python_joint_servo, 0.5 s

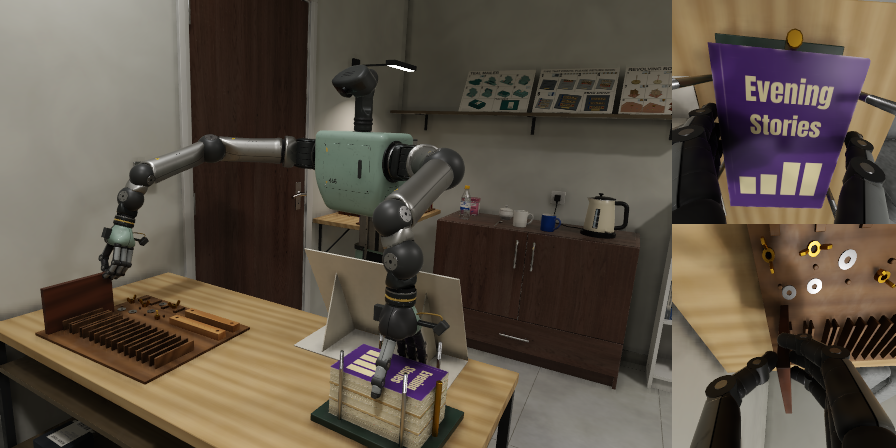R joints 95 38 -118 55 -49 13 13, 755 -393 129, 36 7 -93, -19 98 0, 10, tips 0 -15 144, 23 2 144, 0 13 147, -23 12 146. L joints 98 45 -127 48 -68 24 -77, 617 545 116, 2 2 -100, 99 12 2, 126, tips 0 79 143, 23 -77 145, 0 -77 145, -23 -77 145. Torso joints 766. Base. Camera 1349 1002 592, -74 -64 -21, -66 75 4
right.servo_j([1.662, 0.666, -2.061, 0.955, -0.860, 0.233, 0.234])
right.gripper.move(0.010)
right.move_thumb(0.000, -0.015, 0.144)
right.move_index(0.023, 0.002, 0.144)
right.move_middle(0.000, 0.013, 0.147)
right.move_ring(-0.023, 0.012, 0.146)
left.servo_j([1.709, 0.783, -2.221, 0.832, -1.185, 0.416, -1.343])
left.gripper.move(0.126)
left.move_thumb(0.000, 0.079, 0.143)
left.move_index(0.023, -0.077, 0.145)
left.move_middle(0.000, -0.077, 0.145)
left.move_ring(-0.023, -0.077, 0.145)
torso.move(0.766)
base.move(0.000, 0.000, 0.000)

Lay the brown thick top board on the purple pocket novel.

right.servo_j([1.768, 0.696, -2.042, 1.014, -0.968, 0.236, 0.234])
right.gripper.move(0.000)
right.move_thumb(0.000, 0.009, 0.132)
right.move_index(0.023, -0.005, 0.140)
right.move_middle(0.000, -0.003, 0.140)
right.move_ring(-0.023, -0.004, 0.140)
left.servo_j([1.843, 0.793, -2.233, 0.860, -1.309, 0.424, -1.383])
left.move_thumb(0.000, 0.081, 0.142)
left.move_index(0.023, -0.079, 0.143)
left.move_middle(0.000, -0.079, 0.144)
left.move_ring(-0.023, -0.079, 0.144)
